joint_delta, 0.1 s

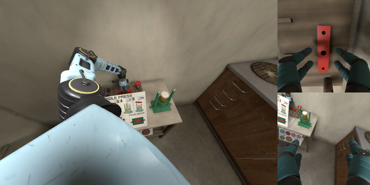R joints -1 59 29 110 -74 84 -154, 456 -334 453, 45 68 -58, 89 -33 31, 112, tips 19 -66 131, 19 66 131, -19 66 131, -19 -66 131. L joints 58 75 -105 70 -81 43 48, 355 552 56, 0 0 -100, 56 83 0, 55, tips 18 36 131, 19 -35 131, -19 -35 131, -19 35 131. Torso joints 864. Base. Head 49 54. Camera 101 55 754, 38 44 -81, 75 -66 0

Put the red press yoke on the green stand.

R500500499500500500500500 L490487499483510491493500m500500500r500499500 B500500500 E499500
